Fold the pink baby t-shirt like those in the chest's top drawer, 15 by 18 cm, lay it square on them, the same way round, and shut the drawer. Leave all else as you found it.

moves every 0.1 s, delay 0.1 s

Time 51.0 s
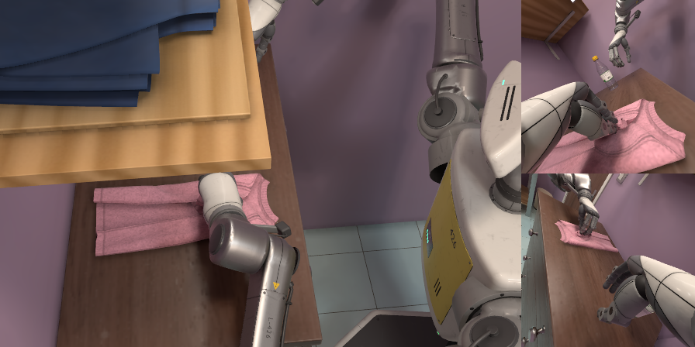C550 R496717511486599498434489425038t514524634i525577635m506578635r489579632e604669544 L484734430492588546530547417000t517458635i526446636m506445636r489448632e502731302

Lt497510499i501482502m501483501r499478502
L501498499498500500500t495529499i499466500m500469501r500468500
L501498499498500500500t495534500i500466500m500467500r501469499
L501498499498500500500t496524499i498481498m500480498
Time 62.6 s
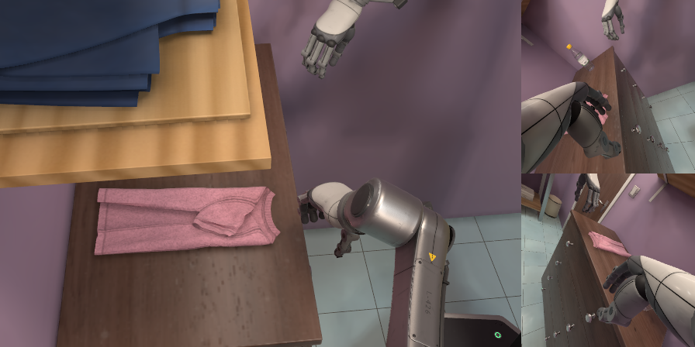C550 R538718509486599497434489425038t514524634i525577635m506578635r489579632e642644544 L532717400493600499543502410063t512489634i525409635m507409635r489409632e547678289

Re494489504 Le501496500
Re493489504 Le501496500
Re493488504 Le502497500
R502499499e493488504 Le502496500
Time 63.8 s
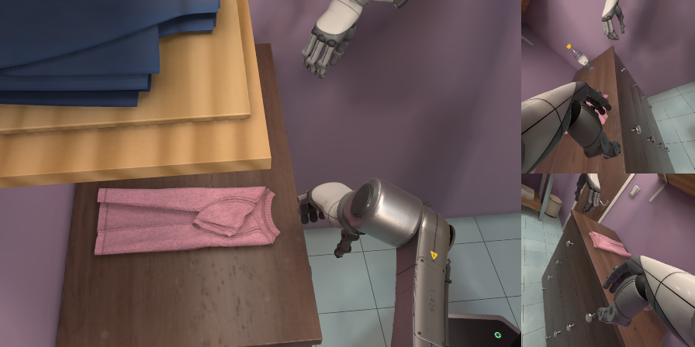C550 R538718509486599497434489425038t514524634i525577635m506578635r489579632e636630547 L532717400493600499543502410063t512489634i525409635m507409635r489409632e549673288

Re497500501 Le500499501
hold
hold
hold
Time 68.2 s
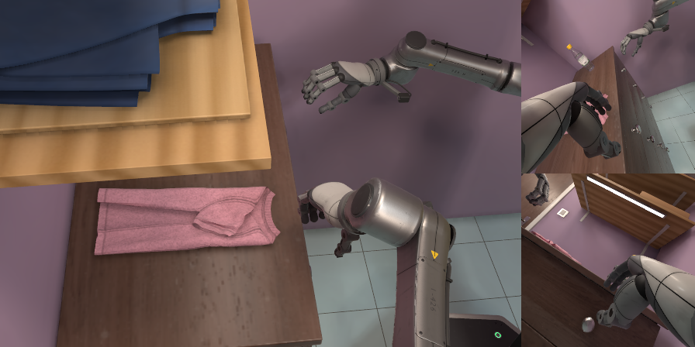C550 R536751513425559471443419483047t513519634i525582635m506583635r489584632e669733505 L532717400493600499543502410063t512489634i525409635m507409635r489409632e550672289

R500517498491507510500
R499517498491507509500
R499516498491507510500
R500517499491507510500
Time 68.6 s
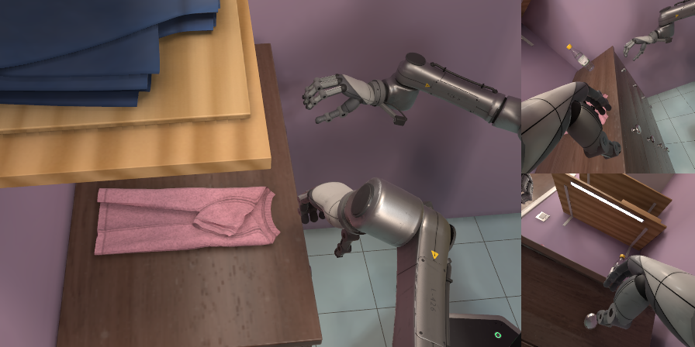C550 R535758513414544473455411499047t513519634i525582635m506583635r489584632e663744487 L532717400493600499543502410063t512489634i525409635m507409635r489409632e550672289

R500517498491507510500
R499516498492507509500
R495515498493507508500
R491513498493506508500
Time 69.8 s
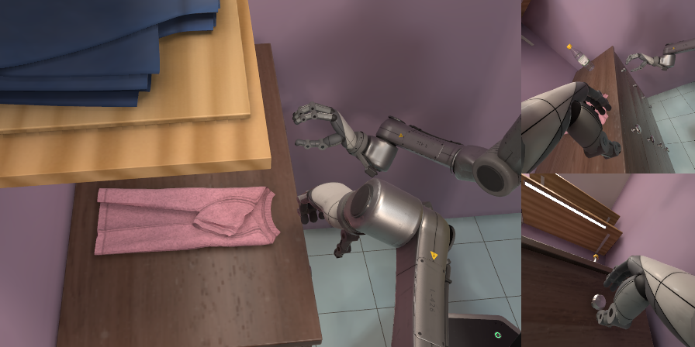C550 R527773512401507488489406534047t513519634i525582635m506583635r489584632e636751465 L532717400493600499543502410063t512489634i525409635m507409635r489409632e550672289

hold
R496499499
R492499499
R490499499
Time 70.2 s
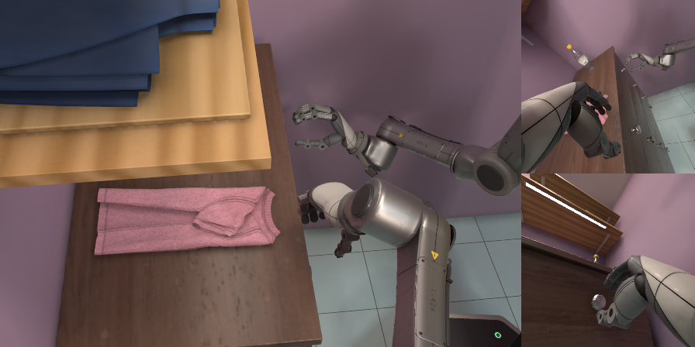C550 R526773512401507487489406533047t513519634i525582635m506583635r489584632e635751465 L532717400493600499543502410063t512489634i525409635m507409635r489409632e550672289

R490499499
R490499499
R491499499
R491499499
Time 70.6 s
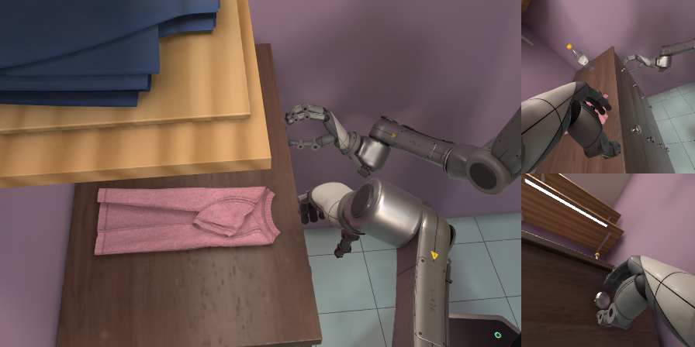C550 R522773511401507487489406533047t513519634i525582635m506583635r489584632e631751466 L532717400493600499543502410063t512489634i525409635m507409635r489409632e550672289

R490499499
R490499498
R491499498
R495499499
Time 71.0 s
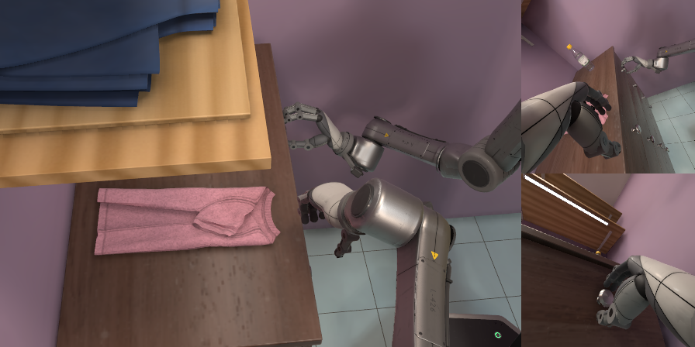C550 R517773511401507487489406533047t513519634i525582635m506583635r489584632e627750467 L532717400493600499543502410063t512489634i525409635m507409635r489409632e550672289

R499498500501500500500
hold
R501499499
Rt501503500i500499500m500499500r500498500
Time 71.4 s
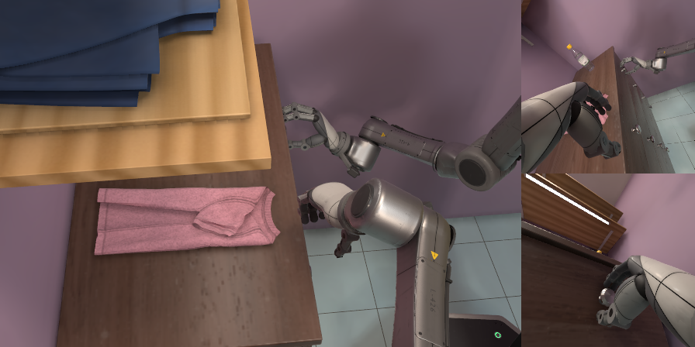C550 R516773511401507487489406533047t513519634i525582635m506583635r489584632e626750468 L532717400493600499543502410063t512489634i525409635m507409635r489409632e550672289

Rt501507500i500496500m500495500r500494500
Rt501506500
Rt501505500i500496500m500495500r500494500
Rt501504500i500496500m500495500r500494500
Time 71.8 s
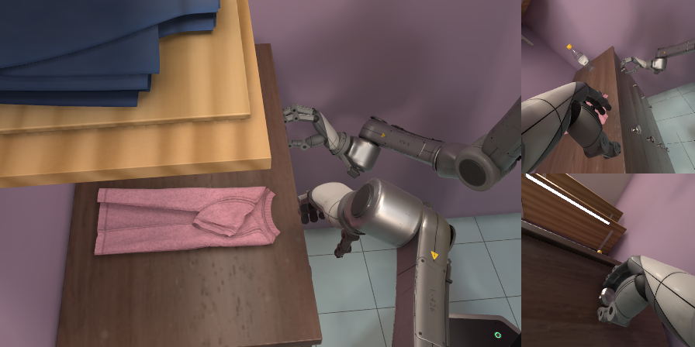C550 R516773511401507487489406533038t514525634i525579635m506578635r489578632e626750467 L532717400493600499543502410063t512489634i525409635m507409635r489409632e550672289

Ri500496500r500494500
Rt501504500i500496500m500495500r500494500
Rt501504500i500496500m500495500r500494500
Ri500496500r500494500
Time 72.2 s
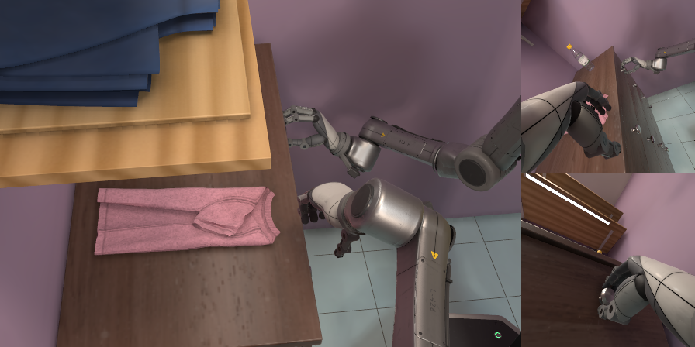C550 R516773511401507487489406533029t515528634i525574635m506573635r489571632e626750467 L532717400493600499543502410063t512489634i525409635m507409635r489409632e550672289

Rt500499500i500496500m500501500r500494500
Rt500501500i500501500m500499500r500499500
Rt501514496i499494498m500496498
Rt503527491i499488496m500491497
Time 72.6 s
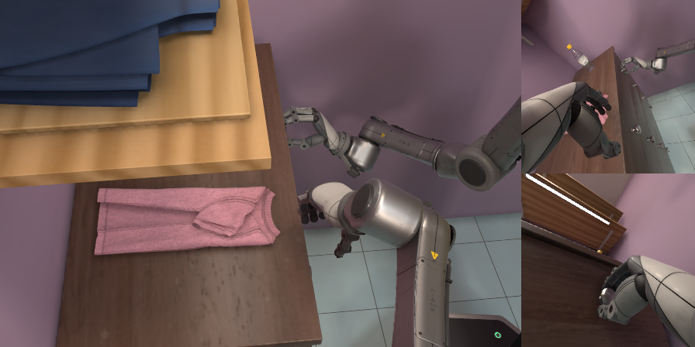C550 R516773511401507487489406533028t515529634i525572635m506572636r489566632e626750467 L532717400493600499543502410063t512489634i525409635m507409635r489409632e550672289

Rt504534487i498482494m500489496
Rt503531488
Rt503530488i498483494r500499500
Rt502529488i498483494m500492497
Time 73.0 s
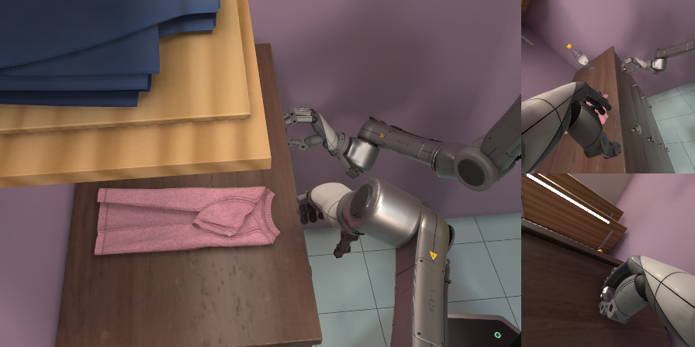C550 R515773511401507487489406533018t516535633i524569634m507568634r489566632e626750467 L532717400494600499543502410063t512489634i525409635m507409635r489409632e550672289

Rt502529488
Rt502529488i498484495
Rt503530488
R506497501t503530488
R507497501t503530488
R509497502t503530488
R511496502t503530488
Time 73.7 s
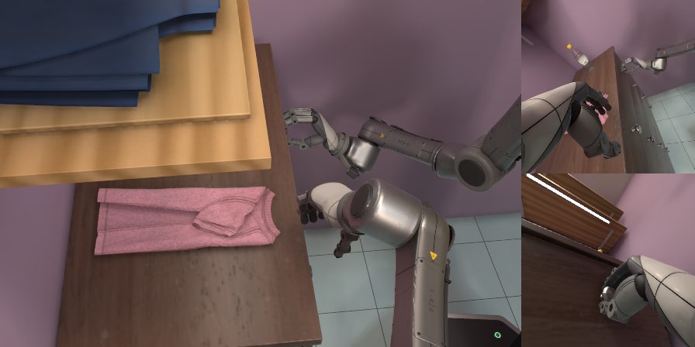C550 R515773511401507487489406533018t516535633i524570635m507568635r489566632e626750467 L532717400494600499543502410063t512489634i525409635m507409635r489409632e550672289

R514496502t503530488
R517497502t503530488
R521497503t503530487
R523496503t503530487
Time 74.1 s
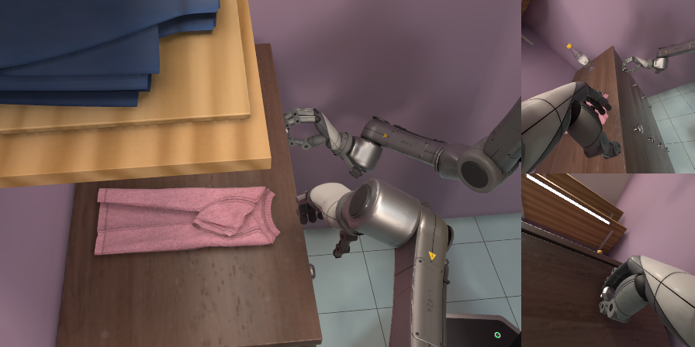C550 R518773511401508487488406533018t516535633i524570635m507568635r489566632e628750467 L531717400494600499543502410063t512489634i525409635m507409635r489409632e550672288

R523496503t503530488
R521497503t503530488
R520497504t503529488
R521497504t503529488
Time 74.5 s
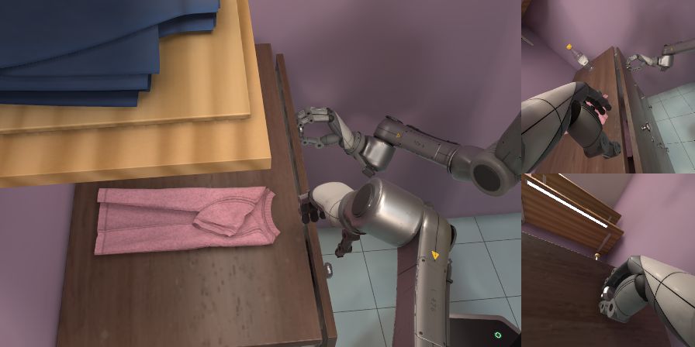C550 R526773512401507487489406533015t516535633i524568634m507566634r489566632e634751465 L532717400493600499543502410063t512489634i525409635m507409635r489409632e550672289

R523497504t503529488
R524497504t503529488
R524497504t503529488
R524497504t503529488
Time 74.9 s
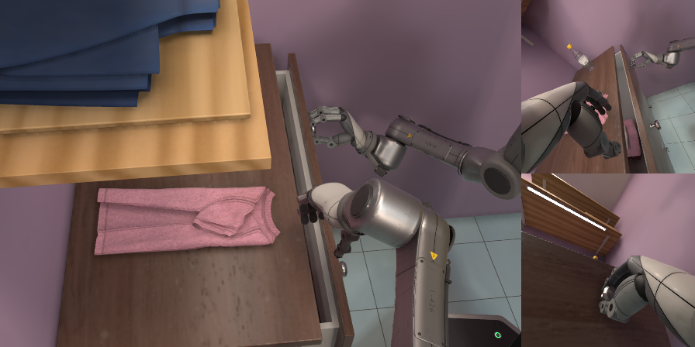C550 R534773512401507487489406533015t516535633i524568634m507566634r489566632e640752463 L532717399494600499543502410063t512489634i525409635m507409635r489409632e550672289

R524497504t503529488
R524497504t503529488
R523497504t503529488
R524497504t503529488
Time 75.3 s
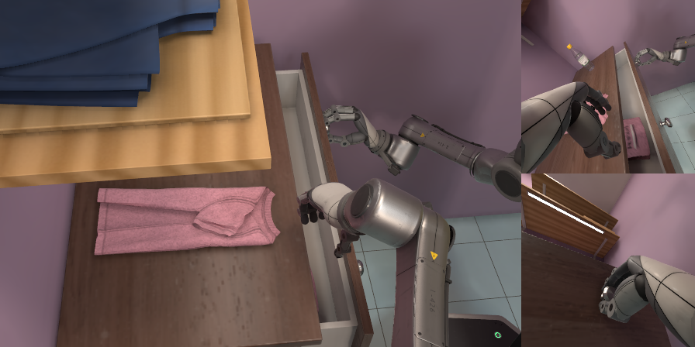C550 R542773513401507487489406533015t516535633i524568634m507566634r489566632e646752462 L532717399493600499543502410063t512489634i525409635m507409635r489409632e550672289

R524497504t503529488
R524497504t503529488
R523497504t503529488
R523497504t503529488
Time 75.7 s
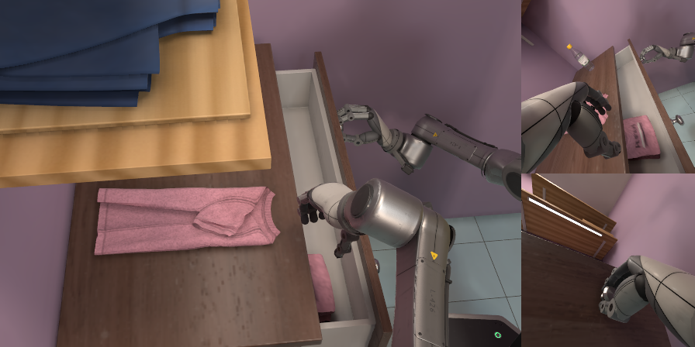C550 R551773514401507487489406533015t516535633i524568634m507566634r489566632e651751460 L532717399493600499543502410063t512489634i525409635m507409635r489409632e550672289

R524497504t503529488
R524497505t503529488
R524497505t503529488
R524497504t503529488
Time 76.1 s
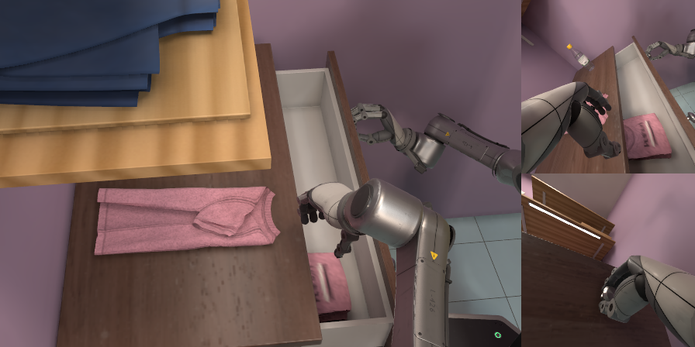C550 R559773515401507487489406533015t516535633i524568634m507566634r489566632e656751459 L532717399493600499543502410063t512489634i525409635m507409635r489409632e550672289

R524497505t503529488
R523497505t503529488
R522497504t503529488
R520497504t503529488
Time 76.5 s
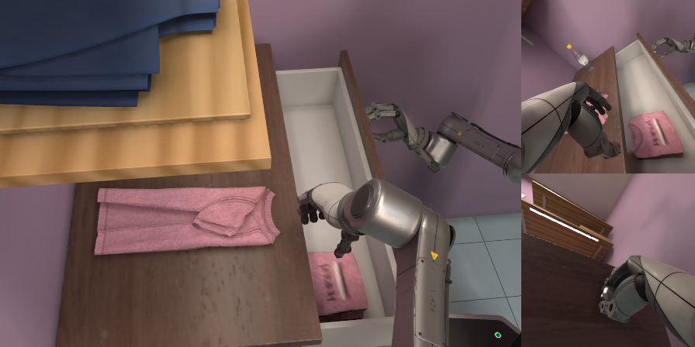C550 R567773516401507487489406533015t516535633i524568634m507566634r489566632e661750458 L532717399493600499543502410063t512489634i525409635m507409635r489409632e550672289

R517497504t503529488
R514497504t503529488
R512497504t503529488
R510497503t503529488
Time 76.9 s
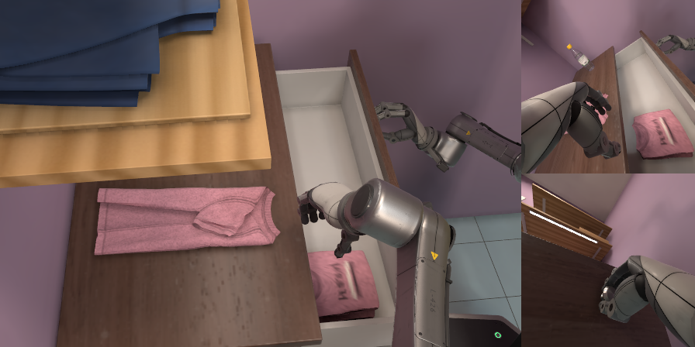C550 R573773516401507487489406533015t516535633i524568634m507566634r489566632e664749457 L532717399493600499543502410063t512489634i525409635m507409635r489409632e550672289

R508497503t503529488
R506497503t503529488
R505497503t503529488
Rt503529488
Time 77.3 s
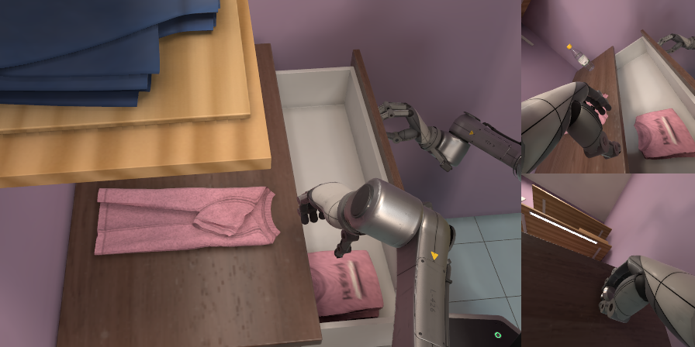C550 R575773517401507487489406533015t516535633i524568634m507566634r489566632e665749457 L532717399493600499543502410063t512489634i525409635m507409635r489409632e550672289

Rt503529488
Rt503529488
Rt503529488
R505497503t503529488
R508497503t503529488
R510497503t503529488
R510497503t503529488
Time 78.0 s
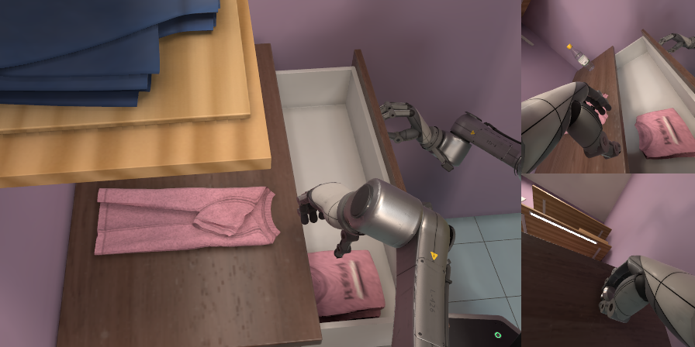C550 R576773517401507487489406533015t516535633i524568634m507566634r489566632e666749457 L532717399494600499543502410063t512489634i525409635m507409635r489409632e550672289

R510497503t503529488
R509497503t503529488
R509497503t503529488
R509497503t503529488
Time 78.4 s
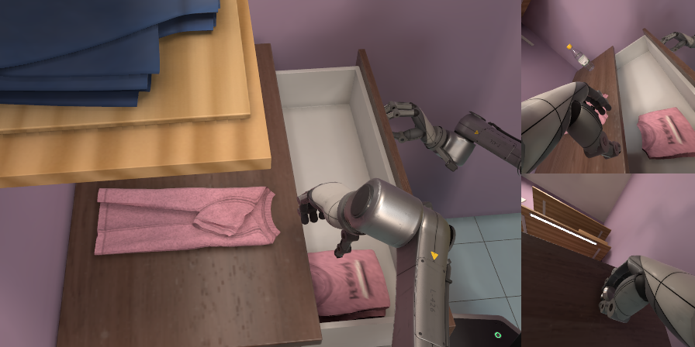C550 R578773517401507487489406533015t516535633i524568634m507566634r489566632e667748457 L532717399493600499543502410063t512489634i525409635m507409635r489409632e550672289

R510497503t503529488
R510497503t503529488
R510497503t503529488
R509497503t503529488
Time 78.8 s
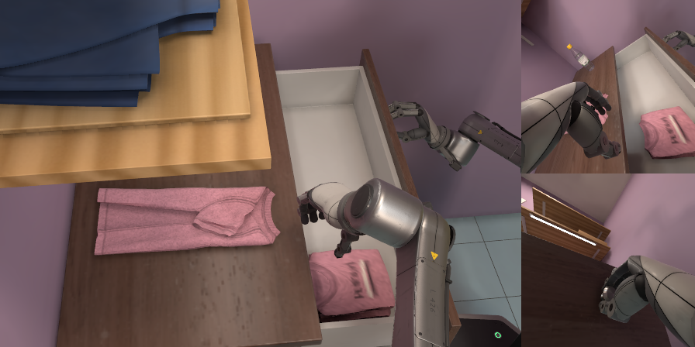C550 R581773517401507487489406533015t516535633i524568634m507566634r489566632e668748457 L532717399493600499543502410063t512489634i525409635m507409635r489409632e550672289

R509497503t503529488
R509497503t503529488
R509497503t503529488
R509497503t503529488
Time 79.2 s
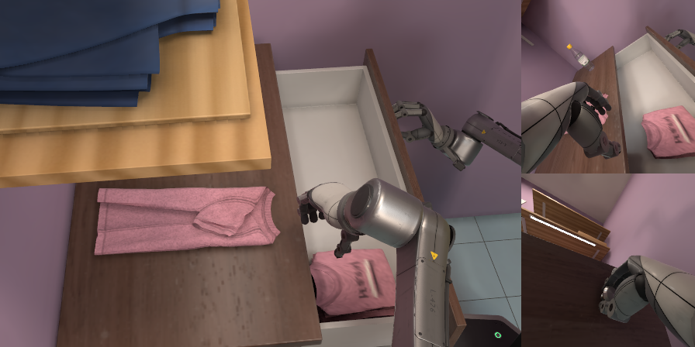C550 R583773517401507487489406533015t516535633i524568634m507566634r489566632e670748457 L532717399493600499543502410063t512489634i525409635m507409635r489409632e550672289

R510497503t503529488
R510497503t503529488
R510497503t503529488
R509497503t503529488
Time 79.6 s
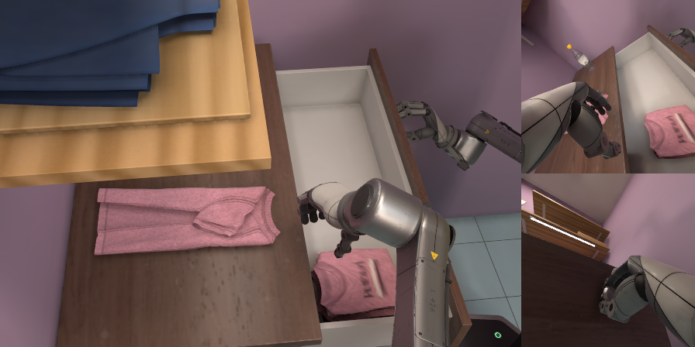C550 R586773518401507487489406533015t516535633i524568634m507566634r489566632e671747456 L532717399493600499543502410063t512489634i525409635m507409635r489409632e550672289

R509497503t503529488
R509497503t503529488
R510497503t503529488
R510497503t503529488
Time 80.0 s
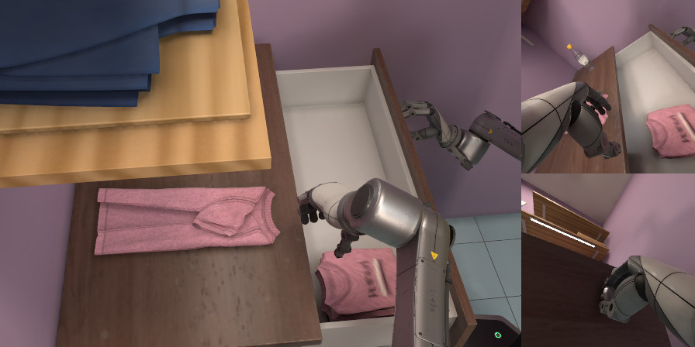C550 R588773518401507487489406533015t516535633i524568634m507566634r489566632e672747456 L532717399493600499543502410063t512489634i525409635m507409635r489409632e550672289

R509497503t503529488
R509497503t503529488
R509497503t503529488
R510497503t503529488
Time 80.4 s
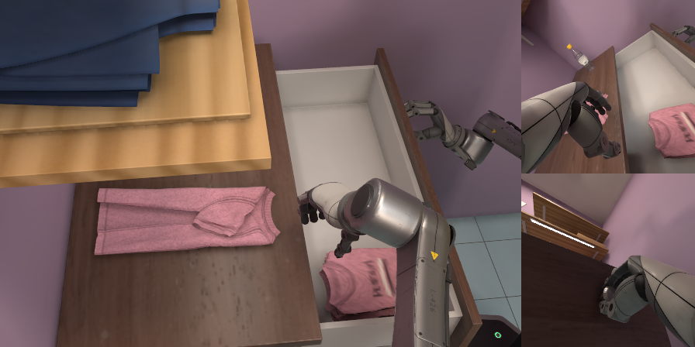C550 R591773518401507487489406533015t516535633i524568634m507566634r489566632e673747456 L532717399493600499543502410063t512489634i525409635m507409635r489409632e550672289

R510497503t503529488
R510497503t503529488
R509497503t503529488
R509497503t503529488
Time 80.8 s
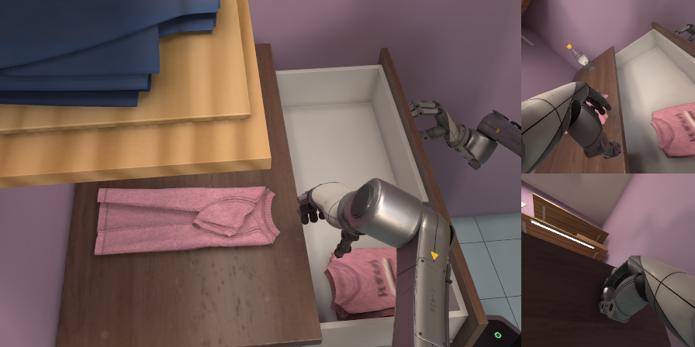C550 R593773518401507487489406533015t516535633i524568634m507566634r489566632e674746456 L532717399493600499543502410063t512489634i525409635m507409635r489409632e550672289

R509497503t503529488e506497503
R509497503t503529488
R509497503t503529488
R510497503t503529488
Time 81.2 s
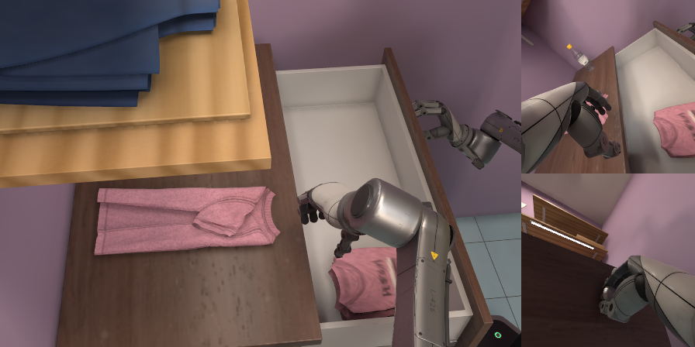C550 R596773519401507487489406533015t516535633i524568634m507566634r489566632e676746457 L532717399493600499543502410063t512489634i525409635m507409635r489409632e550672289

R510497503t503529488
R509497503t503529488
R509497503t503529488
R509497503t503529488
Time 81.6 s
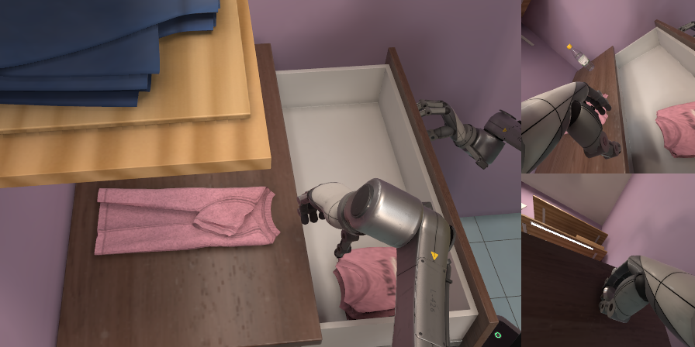C550 R598773519401507487489406533015t516535633i524568634m507566634r489566632e677745457 L532717399493600499543502410063t512489634i525409635m507409635r489409632e550672289

R510497503t503529488
R509497503t503529488
R509497503t503529488
R511497503t503529488
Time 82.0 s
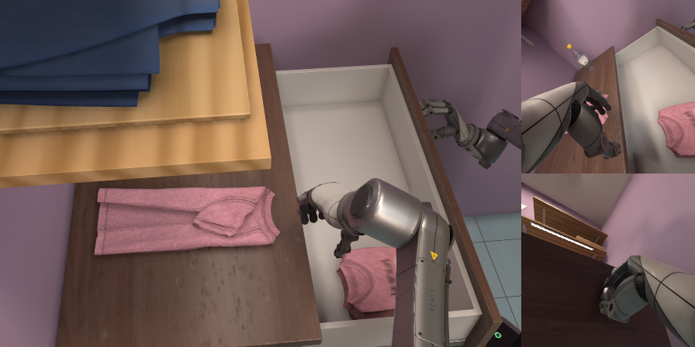C550 R600773519401507487489406533016t516535633i524568634m507566634r489566632e678745457 L532717399494600499543502410063t512489634i525409635m507409635r489409632e550672289

R511497503t503529488
R502499500500500500500t503529488
Rt503529488
Rt503529488
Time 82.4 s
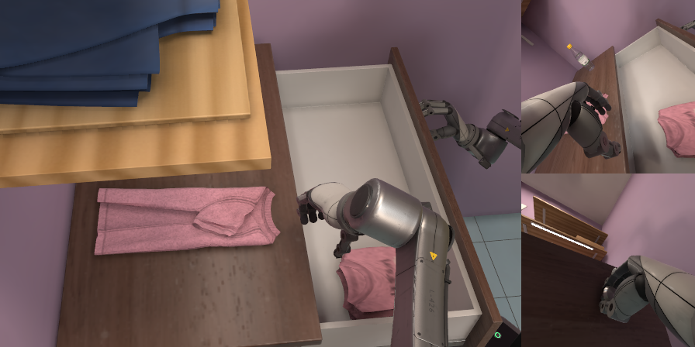C550 R600774519401508487488406533015t516536633i524568634m507566634r489566632e678745457 L532717400493600499543502410063t512489634i525409635m507409635r489409632e550672289

Rt503528488
Rt503528488
Rt503528488
R501499500t503528488
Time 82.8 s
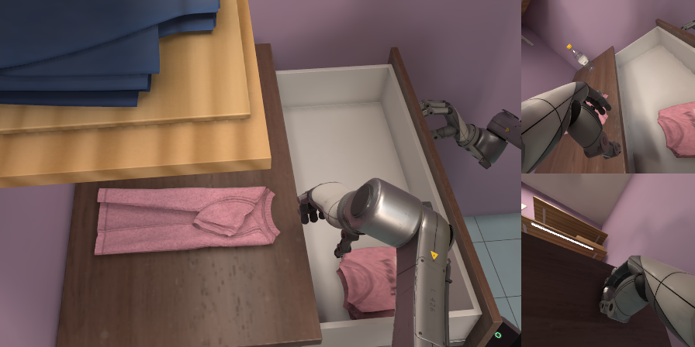C550 R600774519401508487488406533015t516536633i524568634m507566634r489566632e678745457 L532717400494600499543502410063t512489634i525409635m507409635r489409632e550672289

Rt503528488
Rt503528488
Rt503528488
Rt502523491i499488496m499495498
Rt501509497i500495499m500498499
Rt500499500i500500501m501500500
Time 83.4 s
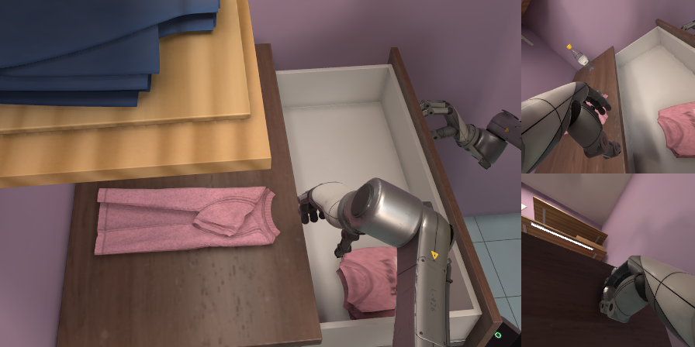C550 R600774519401507487489406533015t516536633i524568634m506566634r489566632e678745457 L532717400493600499543502410063t512489634i525409635m507409635r489409632e550672289

Ri500501500m501501500r500501500
Rm500501500r500502500
Rt500500499i500502500m500501500
Rt500499500i500503501m500503500r500503500
Rt499493500i500509501m500508500r500508500
